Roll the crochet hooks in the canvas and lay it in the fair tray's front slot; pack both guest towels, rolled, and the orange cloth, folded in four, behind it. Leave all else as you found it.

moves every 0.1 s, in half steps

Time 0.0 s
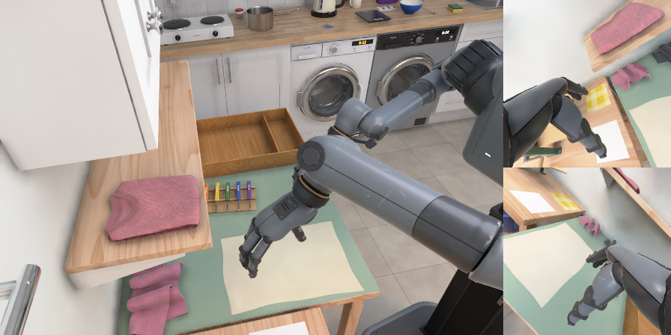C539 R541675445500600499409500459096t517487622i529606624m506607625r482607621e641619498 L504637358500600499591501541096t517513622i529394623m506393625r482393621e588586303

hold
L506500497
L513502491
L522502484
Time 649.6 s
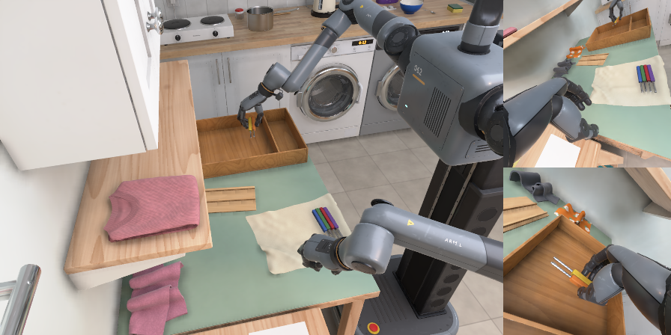C539 R491688547500600500400500491022t517528624i525567625m506567625r486566621e584591578 L534678377511599513578499437040t517481623i526425625m506425625r487460567e633629333

R541478446500490500500
R546494437500488500500
R547498433500488500500
R547500431500488500500
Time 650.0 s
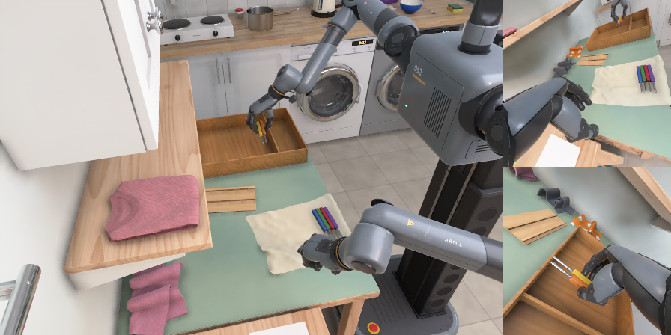C539 R501686533499600500402499482022t517528624i525567625m506567625r486566621e588588578 L534678377511599513578499437040t517481623i526425625m506425625r487460567e633629333

R547502431498488498500
R549502431498488498500
R549500431500488500500
R547500431500488500500
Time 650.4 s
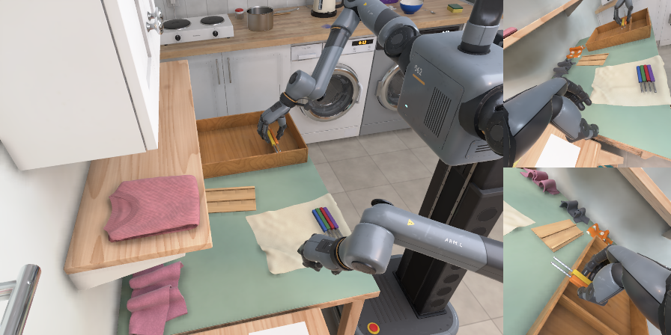C539 R511686518499600500404500474022t517528624i525567625m506567625r486566621e588589579 L534678377511599513578499437040t517481623i526425625m506425625r487460567e633629333

R547500431500488500500
R547500431500488500500m500500499
R549500431500488498500m500500499
R547502431500488498500m500500501e480520498
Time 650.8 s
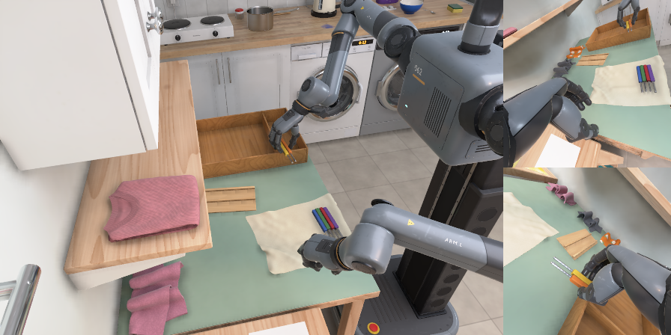C539 R522686502500600500406500465022t517528624i525567625m506568624r486566621e586593579 L534678377511599513578499437040t517481623i526425625m506425625r487460567e633629333

R545506429498490500500t501507498i500495499m500499500e471530491
R541512429i500495499
R537518428
R535522426
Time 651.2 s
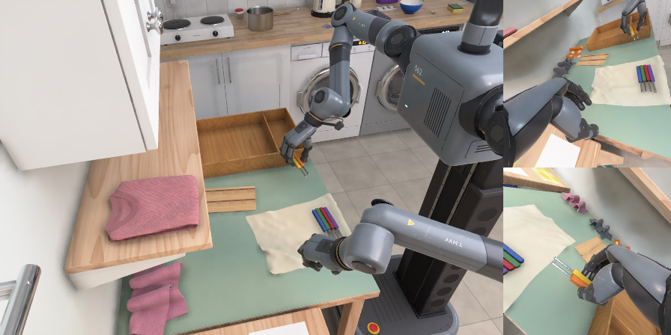C539 R531689486500600499407499462022t517528623i525567625m506567624r486566621e579602576 L534678377511599513578500437040t517481623i526425625m506425625r487460567e633629333

R533526426500502498500
R533526426
R533526426500502500500e455576454
R533524426e456572446
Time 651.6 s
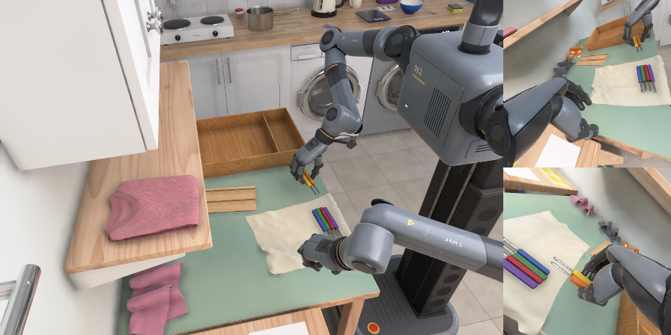C539 R538695470500600500407500463022t517528623i525567625m506567624r486566621e568620568 L534678377511599513578499437040t517481623i526425625m506425625r487460567e633629333

R533524426500502500500e464574441
R533526426e469572437
R533526428500502500500m500500501e475568432
R529522435m500500501e481558436
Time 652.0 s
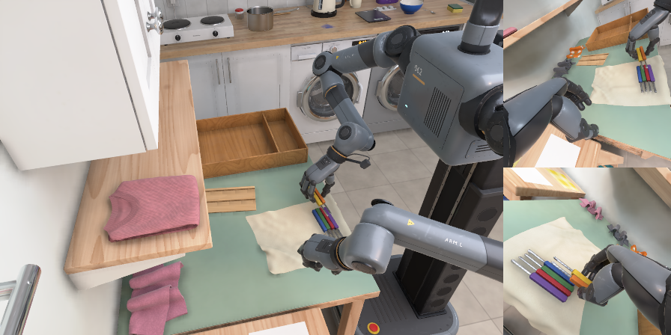C539 R545700454500600500406500465022t517528623i525567625m506568625r486566621e561635554 L534678377511599513578499437040t517481623i526425625m506425625r487460567e633629333

R526518443500502500500m500499500e486548443
R521516452m500499499e491538451
R516512462e496528460
R513510472e497520470
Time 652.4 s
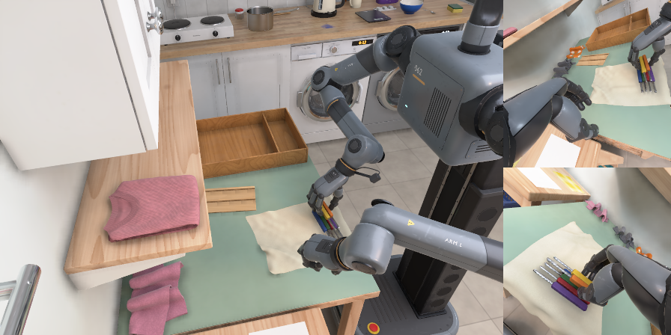C539 R549704444500600500406500466022t517528623i525567625m506567624r486566621e559644543 L534678377511599513578499437040t517481623i526425625m506425625r487460567e633629333

R510508481e498514478
R505502489500502500500e499506490
hold
R500500500
hold
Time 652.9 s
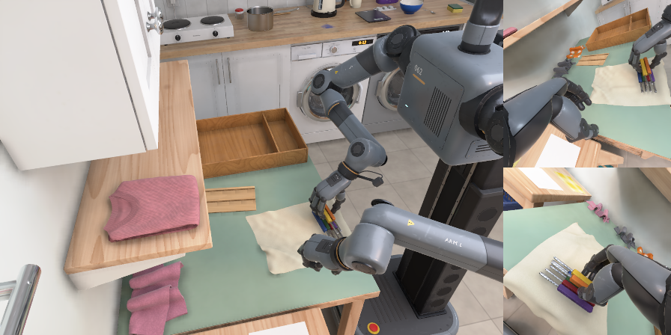C539 R550704442500600500406500466022t517528623i525567625m506567624r486566621e559646540 L534678377511599513578500437040t517481623i526425625m506425625r487460567e633629333

Rt500507499
hold
R500504502m500500501
R500508502m500501500
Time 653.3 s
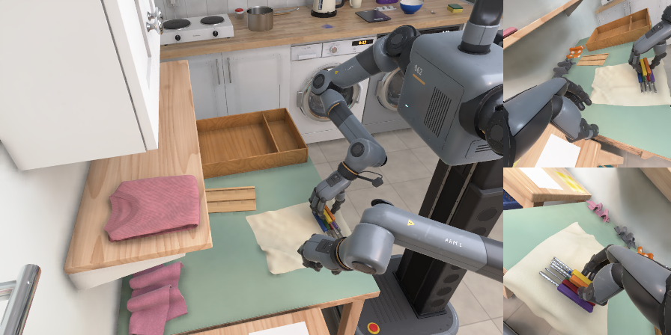C539 R550705443500600500406500466022t517528624i525567625m506568625r486566621e559646540 L534678377511599513578500437040t517481623i526425625m506425625r487460567e633629333

R500510500m500500499
R500510500t501507498m500499499
R500510500
R500510500
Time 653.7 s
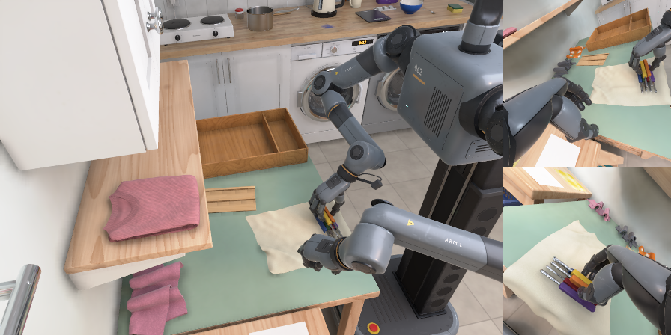C539 R550707443500600500406500466022t517528623i525567625m506568624r486566621e559647540 L534678377511599513578500437040t517481623i526425625m506425625r487460567e633629333

R500512500498498500500
R500512500
R500510500500500500500
R500510500
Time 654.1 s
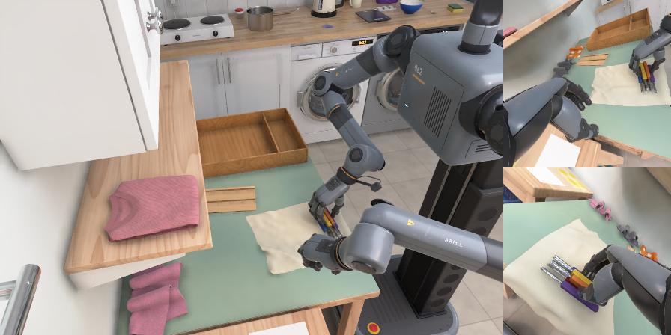C539 R550710443500600500406500466022t517528623i525567625m506567624r486566621e560647540 L534678377511599513578500437040t517481623i526425625m506425625r487460567e633629333

R500508500
R500504500
R500500500
hold
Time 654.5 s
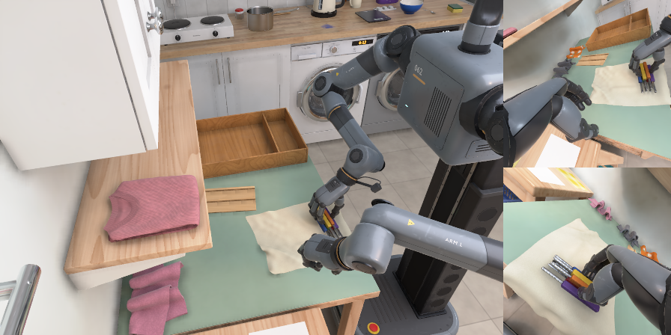C539 R550710442500600500406500466022t517528623i525567625m506567624r486566621e560648540 L534678377511599513578500437040t517481623i526425625m506425625r487460567e633629333

hold
hold
hold
hold
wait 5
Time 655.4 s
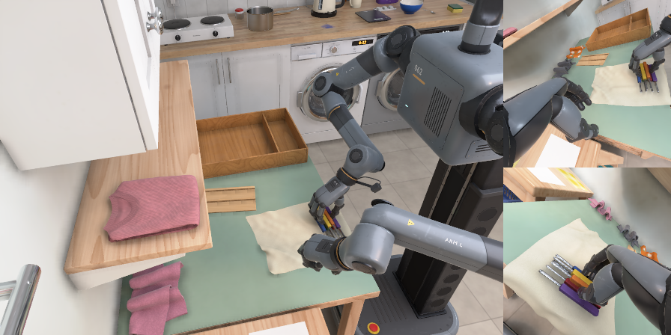C539 R550710442500600500406500466022t517528623i525567625m506567624r486566621e560648540 L534678377511599513578500437040t517481623i526425625m506425625r487460567e633629333

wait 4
R500498502t500506499
Rt500505499i500496499
R500498500t500502500i500499500r500499500
R500496498t501500500i500501500m500501500r500501500
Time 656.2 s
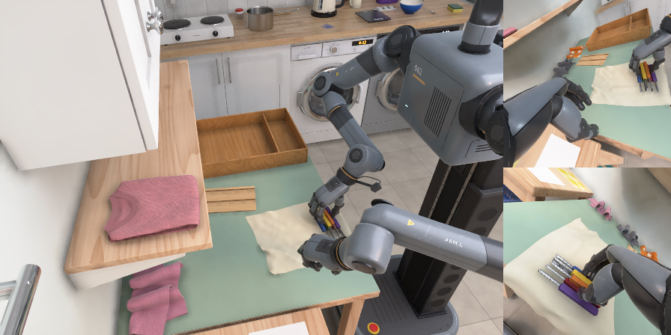C539 R550710443500600500406500466023t517527624i525567625m506567624r486566621e560648540 L534678377511599513578500437040t517481623i526425625m506425625r487460567e633629333

Rt500499500i500502500m500502500r500502500
R500498500t500498500i500502500m500503500r500503500
Rt500498500i500502500m500503500r500503500
Rt500497500i500503500r500505500
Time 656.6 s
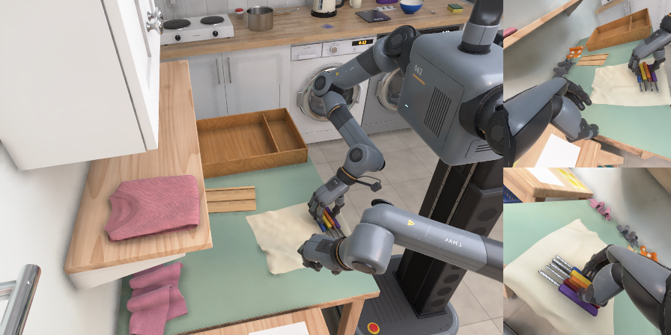C539 R550710443500600500406500466028t517525624i526570625m506571624r485569621e560648540 L534678377511599513578500437040t517481623i526425625m506425625r487460567e633629333

Rt500497500r500503500
hold
Rt500498500
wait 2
R500496500 L502500504500498500500
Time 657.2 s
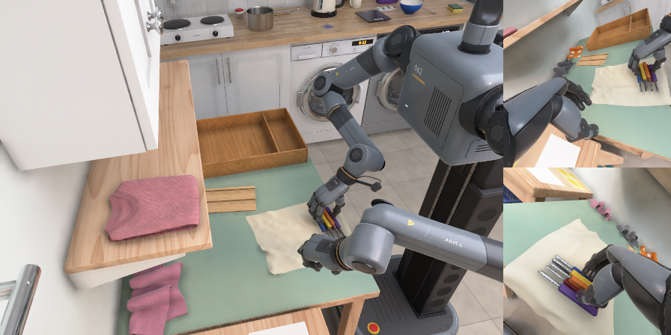C539 R550710443500600500406500466033t517522624i526572625m506571624r485572621e560648540 L534678377511599513578500437040t517481623i526425625m506425625r487460567e633629333

R500492500 L505502506
R500488500 L509504507500496500500
R500486500 L511504511498494502500
R500482500 L514506515498492502500
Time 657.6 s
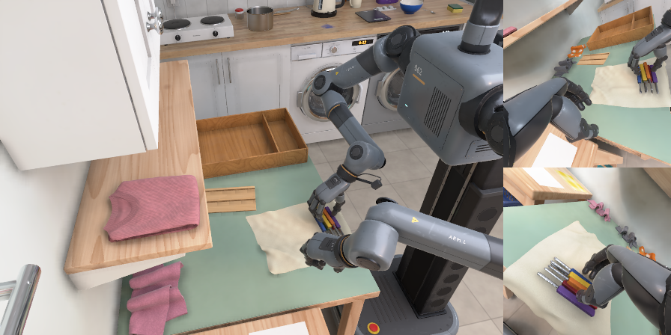C539 R550707443500600500406500466033t517522624i526572625m506571624r485572621e560647541 L536679379510599513580500440040t517481623i526425625m506425625r487460567e635629333

R500480500 L516508518498490500500
R500478500 L520512522498488500500
R500478502 L525512526498486502500
R500480502 L527514529498486502500
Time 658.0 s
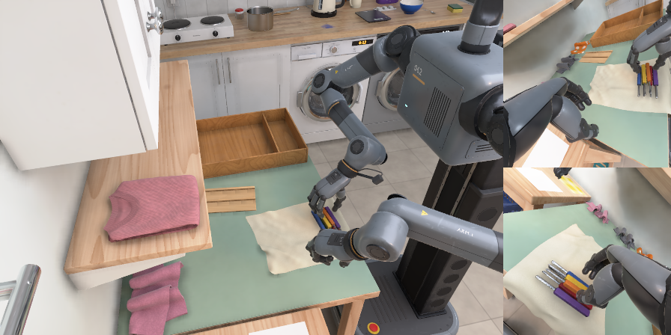C539 R550702443500600500406500466033t517522624i526572625m506571624r485572621e559646541 L540681384508599512586500448040t517481623i526425625m506425625r487460567e640629334

R502484502500500502500t500499500m500501501r500501500 L527514529498486504500
R503488508498498504500 L527516531499486506500
R503490514497498506500i500501500m500501500 L530516533499484508500
R504492524497498506500t500499500e504486524 L532518535499484508500
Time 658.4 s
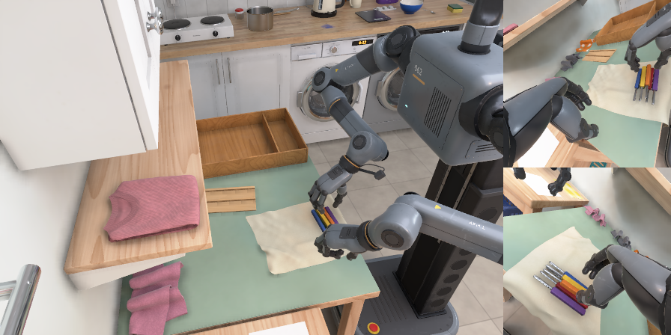C539 R550699445496600498406496465034t517521624i526572625m506572625r485573621e560645543 L546685391501599512591504459040t517481623i526425625m506425625r487460567e648632337

R505494530497498508500t500499500i500501500m500501500r500501500e505482530 L532518535499484508500e541520524
R505494528m500501500 L519512530497486508500e498450478
R504496522498498504500t500499500 L519510524499490506500e452372441
R502498520 L520512516500494504500e447378451
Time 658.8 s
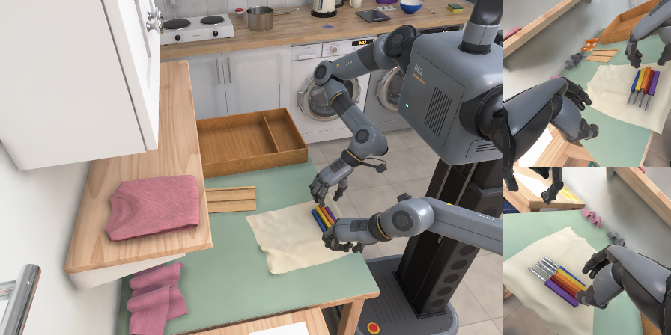C539 R551698450492600496407491464036t517521624i526573625m506573625r485573621e561641549 L552688397495599510594508467040t517481623i526425625m506425625r487460567e648622333

R502500522500500504500t500499500i500501500m500501500r500501500 L522514516502492504500e468432479
R507496529499498506500 L525516524501488506500e487482493
R510496537497498506500t500499500i500501500m500501500 L532518533499486508500e502516502
R510496541497498506500t500499500i500501500 L532518535499484510500e517542512
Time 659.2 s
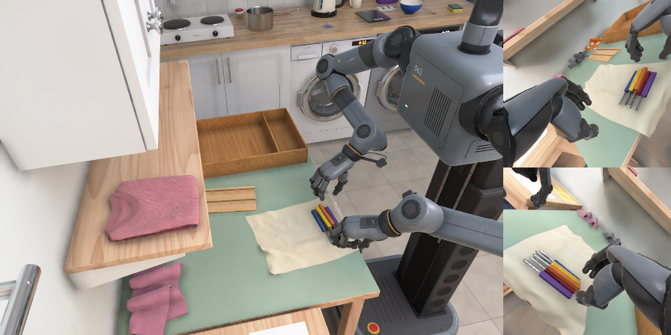C539 R552698457488599495408487463038t517520624i526574625m506574625r485574621e565638556 L557691403489599510596513476040t517481623i526425625m506425625r487460567e644615331

R510498535497498508500t500499500m500501500r500501500 L528520533499484510500e537562522
R509500527497498508500t500499500 L523522528499486510500
R508502523497498510500 L521520526499486512500
R510506521495498515500 L519520524500488516500
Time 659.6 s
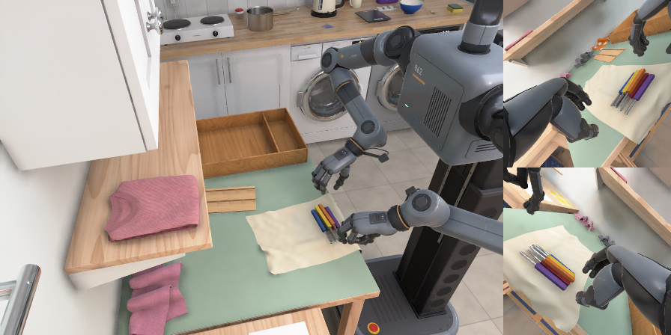C539 R554698463481598492410479462039t517519624i526574625m506575625r485575621e570634563 L562696409480598508597521486040t517481623i526425625m506425625r487460567e653629337

R512508519494498517500 L519520524498490518500
R512512517492498517500 L518520522498490518500
R512516515492498517500 L518522520498490518500
R512518515492498517500 L516522520498490518500
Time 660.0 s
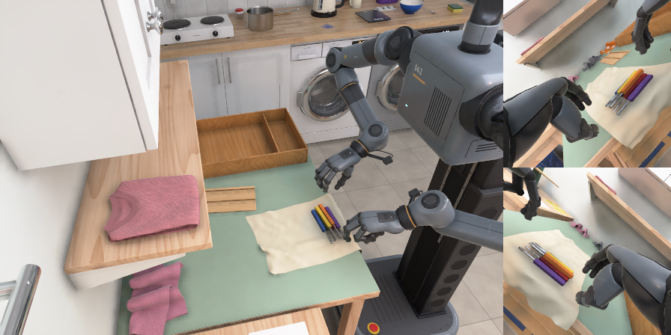C539 R556700467468594486414465462039t517519624i526574625m506575625r485575621e574635566 L566701414466594504594535493040t517481623i526425625m506425625r487460567e665639347

R511520513493498515500 L514522521500490518500
R509520511493498513500 L510520517500492516500
R509518509493498513500 L507518513499492514500
R507516505495498511500 L507514511499494512500
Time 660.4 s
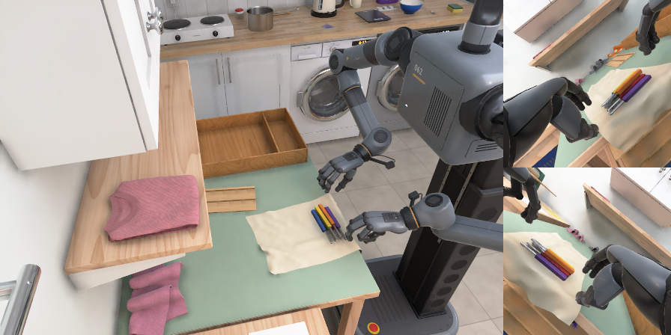C539 R558704469459589481419454463039t517519624i526574625m506575625r485575621e578636567 L568705417455589501589545499040t517481623i526425625m506425625r487460567e671644356

R506514503497500508500 L505510510499496510500
R506512503497500506500 L503508506499496508500
R504508502498500504500 L502506504
L502504502500500502500
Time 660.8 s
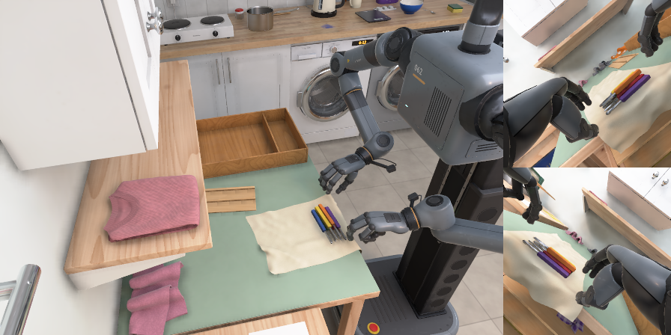C539 R559706469455587479421450464039t517519624i526574625m506575625r485575621e579638566 L568706419450587499587550501040t517481623i526425625m506425625r487460567e671646358

hold
hold
R500500500
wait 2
R496500498500500498500m500499500 L496498498502498496500t500498500i500501500m500501500
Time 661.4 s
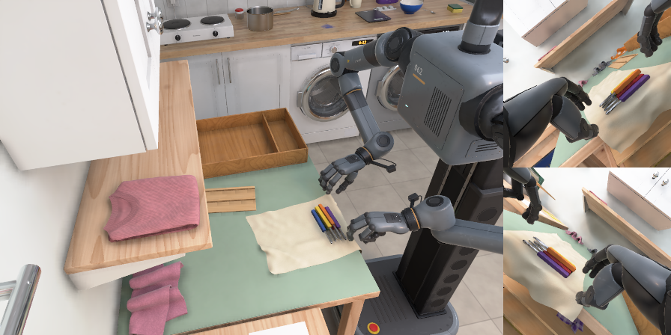C539 R559706469455587479421450464039t517519624i526574625m506575625r485575621e579638566 L568706419450587499587550501040t517481623i526425625m506425625r487460567e671646358

R491500495501500494500t500501500i500499500r500499500 L492498497501496494500t500494499i500503499m500503499r500500498
R485500493503502490500 L487500495501496490500t500498500i500501500m500501500r500501500
R481498492505502487500t500503500i500497500m500497500r500497500e483492496 L483500494501496486500t500493499i500504499m500504499r500500498
R477498488506502483500t500504500m500499500e479490494 L479500492500494482500t500501501i500499501m500499501r500500501
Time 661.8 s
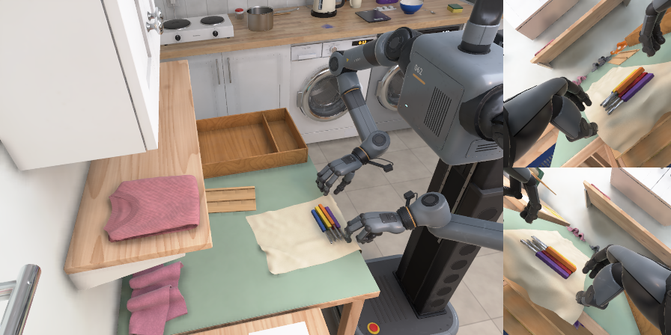C539 R556706468461590482418457464037t517520624i526573625m506573625r485574621e577637565 L566706418457590499590543504033t517477623i526427624m506427624r487460566e671648360

R472500487506504479500t500502500i500497500m500498500r500497500e479492492 L477500490502492478500t500496500i500502500m500502500r500499500
R472502487507504475500t500501500r500497500 L475500491501492474500t500501501i500500501r500500501
R474502487509504473500t500505499i500496499m500497499r500496500 L475502493501490472500t500497500i500505500m500505500r500500501
R477502488509504473500t500504500i500497500m500496500 L481504494503490472500
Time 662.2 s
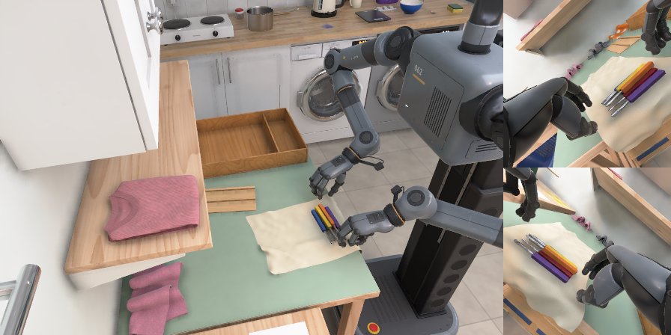C539 R551707465477597488410475464030t517523623i526570625m506571624r485570621e572635564 L561707415475597498596526510030t517476624i526429625m506430624r487460566e666654363

R483504492507504475500t500502500i500498500m500499500 L486504497503492474500t500495499i500502499m500502499r500500499
R489508493506504481500m500499500 L490508499502494478500t500499500i500502500m500501500r500501500
R491512495505504485500t500501500i500499500 L492512499500494484500t500496500i500502500m500502500r500500499
R494514499505504489500t500505499i500497499m500498500 L494514499501494490500t501491498i500506499m500505499r500500498
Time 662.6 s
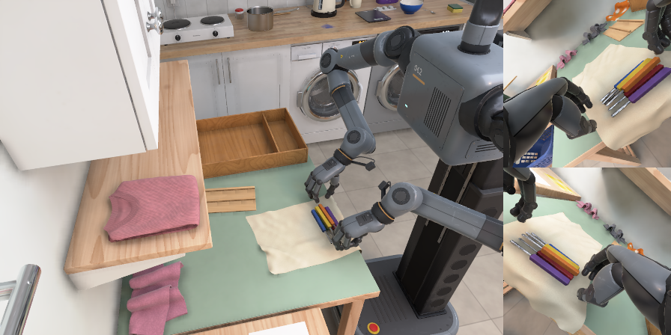C539 R548709464493599493406491466026t517526623i525568625m506569624r486568621e568635561 L559709415491600499598509516023t517472623i525432624m506433624r487460566e660659365

R496514498503502492500t500501500i500499500m500500501 L496514498501496492500t500502500i500500501m500500501r500500501
R498514498503502494500t500499500i500501500m500499500 L498514500501498492500i500498501m500498501
R498514498503502494500 L498514500501498492500
R498510500e491498493 L498510498501498494500
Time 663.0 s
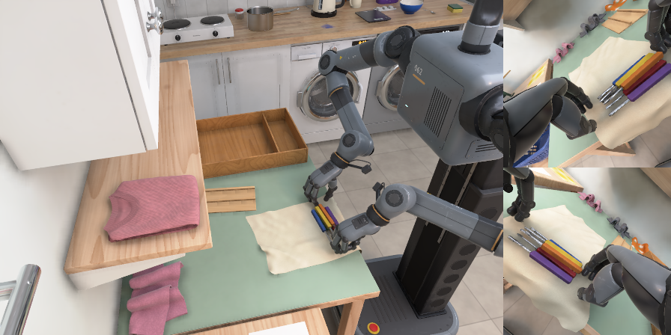C539 R548712464499600496406497467024t517527623i525567624m506568624r486568621e567636560 L559712415498600499598502518024t517473623i525433625m506433625r487460567e657661367

R498506500500500498500 L498506500
R500502500500500498500 L500504500500498500500
hold
hold
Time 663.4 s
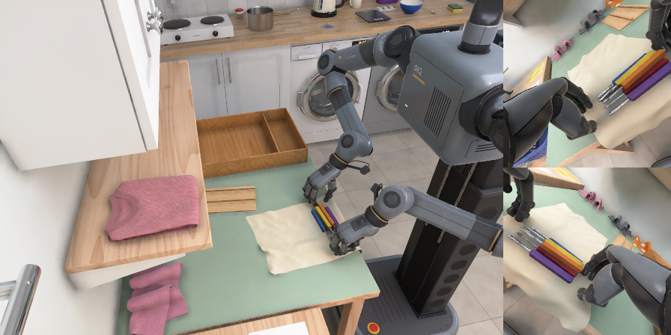C539 R548713464500600496406499467025t517526623i525568625m506568624r486568621e566635559 L558713415499600500598501519025t517474623i525432625m506432625r487460567e657662367

R500500500
hold
R500502500 L500502500
R500504500
R500504500 L500502500
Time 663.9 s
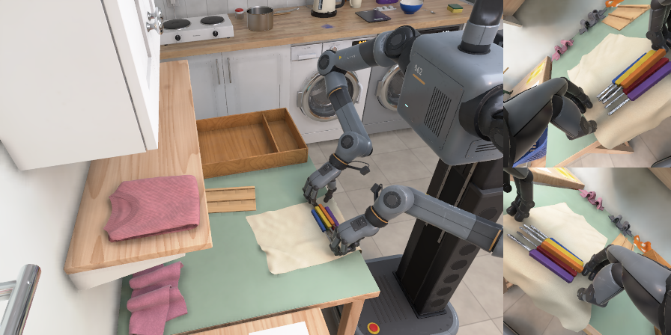C539 R548714464500600496406499467025t517526623i525568625m506568624r486568621e566635559 L558713415499600500598501519025t517474623i525432625m506432625r487460567e657662367

R500504500 L500504500
R500504500 L500504500
R500504500 L500504500
L500504500
Rt501502500i500499500r500495500 L500506500
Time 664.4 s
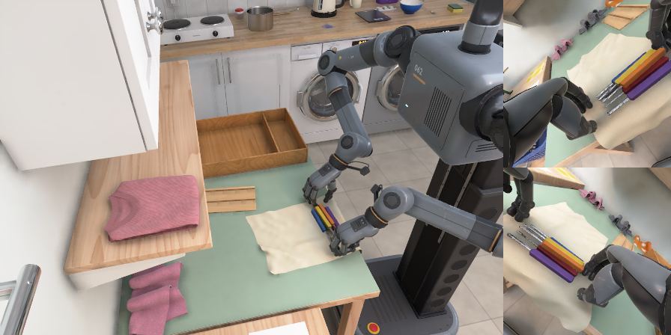C539 R548714464500600496406499467025t516526623i525568625m506568624r486568621e566636559 L558714415498600500598502519025t517474623i525432625m506432625r487460567e657662367

Rt501506499i500497499m500499500 Li500500499
Rt501507499i500496499m500498500
Rr500498500
Lt500500501
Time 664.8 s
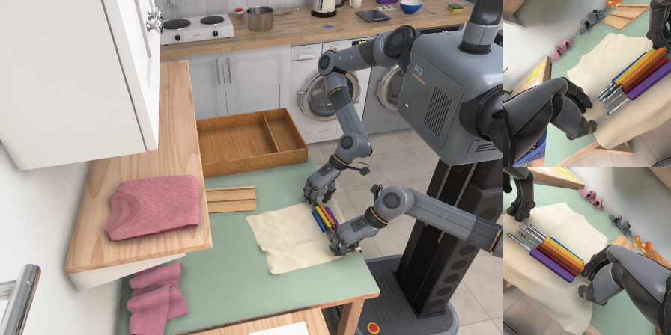C539 R548714464500600496406498467016t517532622i525564624m506566624r486563621e566636559 L558714415498600500598502519025t517474623i525433624m506433625r487460567e657662367

Rt500499500r500498500
Rt500498501i500501501 Lt500497499m500502499r500500499
R500502500500502500500t499497501 L498504498t501493499i500503500m500504499r500500497
R498504500 L494504499500502500500t501494499i500502500
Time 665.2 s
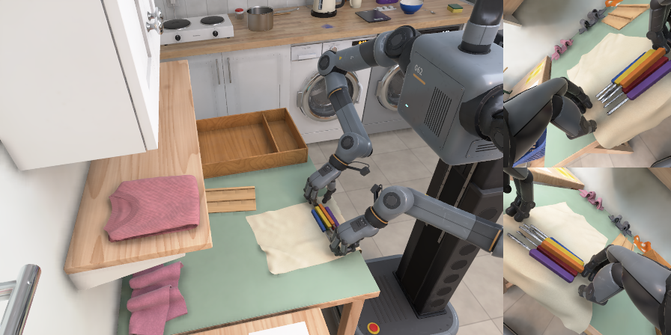C539 R548714464500600496405498467017t517532623i525564624m506566624r486561621e566636559 L558714415499600500598501519023t517473623i525433624m506434624r487460567e657662367

R496504500500502498500m500499500r500499500 L490502497500504500500t500496500r500500497
R496504500502504500500 L487502495t500499500r500500497
R494504499502506500500 L485504495500504500500
R492502499500506500500 L481504494500506500500t500501500r500499499
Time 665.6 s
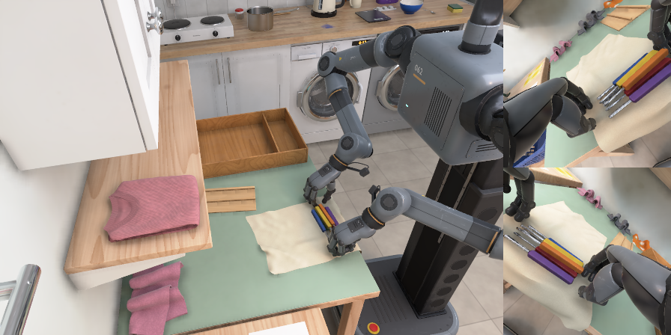C539 R547714463500600496405499470018t517530623i525565625m506565624r486560621e566637558 L556714414499600500599501516018t517470623i525435624m506436624r487460562e655662366

R490504499500504500500r500499500 L479504492500506500500
R490504499500506500500 L479504492500504500500r500499501
R490504499500506500500 L479504494498506500500r500500502
R492502499500506500500 L479502494498506500500t500499500m500500501
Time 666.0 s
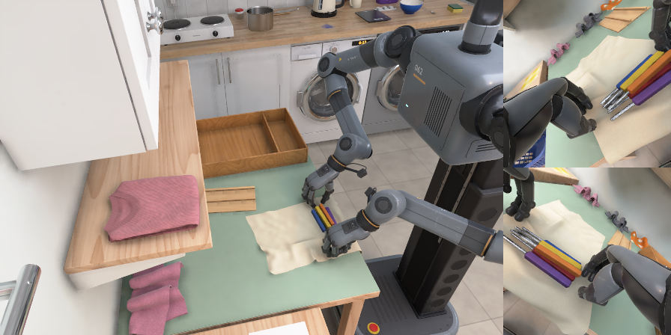C539 R546714463500600496403499474019t516529623i525565625m506565624r486560621e566637557 L552714413499600500599501512019t517471623i525435624m506436624r487459563e651663365

R492502499 L481502494500504500500
R492504499500504502500 L483504496500504500500t500500501r500500501
R494504499500504502500 L488504497
R494502501 L492504497500502500500t500499500r500500501
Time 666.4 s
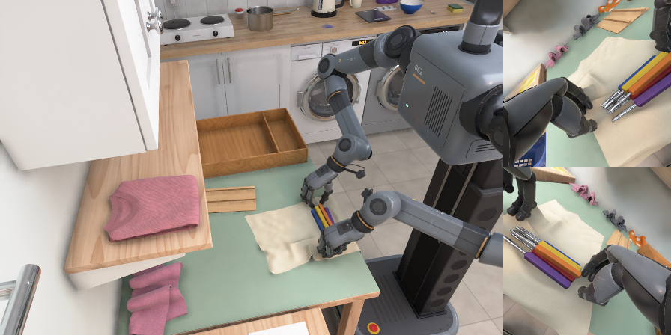C539 R545714463500600496403499477019t516529623i525565625m506565624r486559621e566638557 L549714413499600500600501509021t517474624i525435624m506437625r487459564e648663364

Rt501500500 Lt500497499
L496504496i500501501m500501500
hold
hold
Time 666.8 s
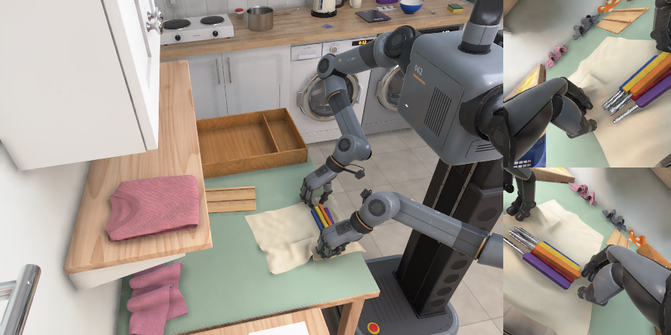C539 R544714463500600496403499477020t517528623i525565625m506565624r486559621e566638557 L548714412500600500600500509019t517472624i525435625m506437624r487459565e647663363

Lt500498500
hold
hold
hold
Lt500499500m500501500
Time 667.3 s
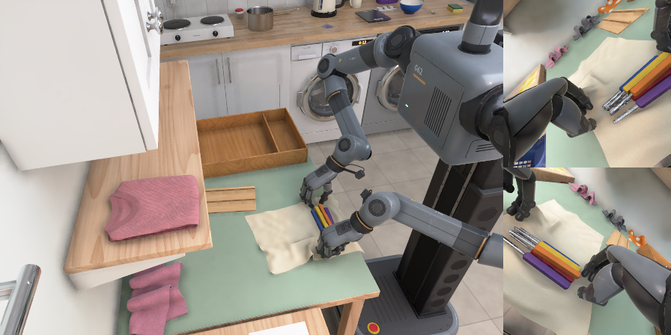C539 R544714463500600496403499477020t517528623i525565625m506565624r486559621e566638557 L548714412499600500600501509017t517471624i525436625m506438625r487459565e648663363

hold
hold
R500500500 L500502498t500498500i500501500
R500498500 L500498498
R498492500t500498500i500502500m500502500r499505500 L500492498
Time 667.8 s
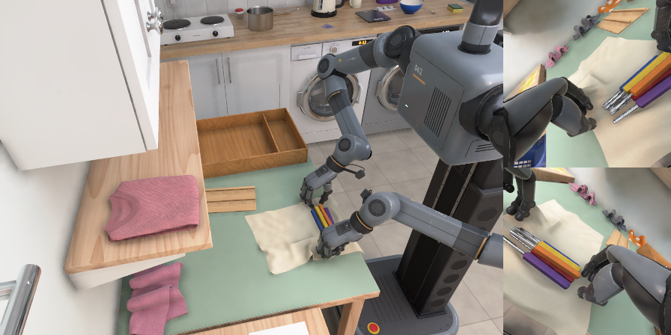C539 R544714463500600496403499477020t517529623i525565625m506565624r486559621e566638557 L548714412499600500600501509015t517469624i525437625m506439624r487459565e648663363

R498486500i500503500r499506499 L500488500m500501500
R500486500r499506500 L500486502t500504500i500497500m500495500r500500502
Ri500501500r500505500 Lt500505500i500496500m500494500
R500498500r500503500
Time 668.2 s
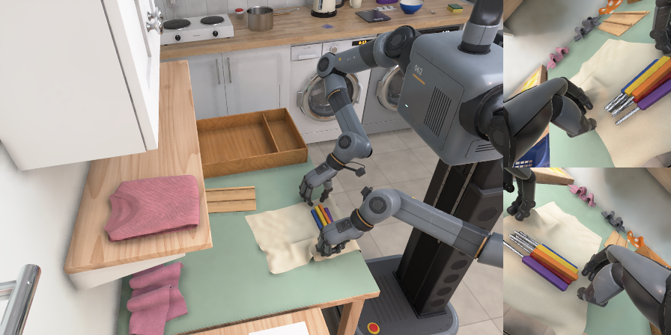C539 R544711463499600496403498477024t517527623i525568625m506567624r486566621e566637557 L548711412499600500600501509020t517472624i525435625m506435624r487459566e647663363

Li500498500
hold
hold
hold
